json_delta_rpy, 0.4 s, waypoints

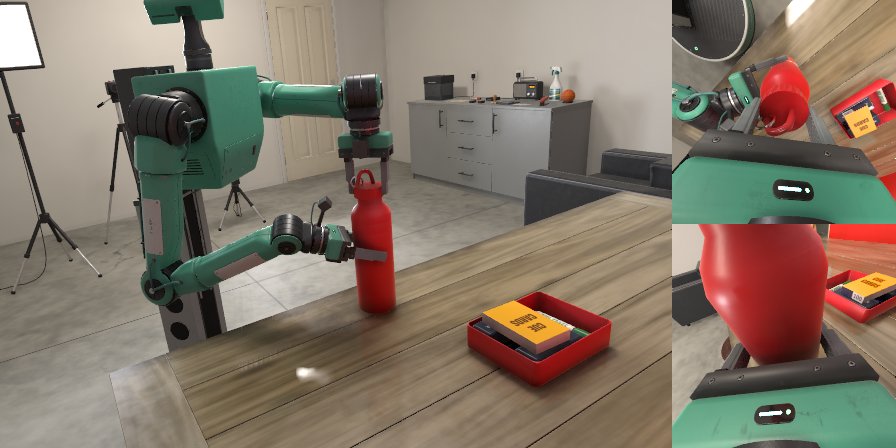R 543 -208 151, 89 35 -29, 37 -93 0, 89. L 534 -211 296, -1 0 -100, 100 -9 -1, 65. Camera 748 -1230 576, -26 91 -32, 96 25 -9

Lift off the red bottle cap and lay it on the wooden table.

{"right": {"position": {"x": -0.5, "y": -0.4, "z": 1.3}, "rotation": {"roll": 0.1, "pitch": -0.1, "yaw": -0.8}, "grip": 0.72}, "left": {"position": {"x": 0.2, "y": 0.9, "z": 8.4}, "rotation": {"roll": 0.0, "pitch": 0.0, "yaw": -0.2}, "grip": 0.50}}
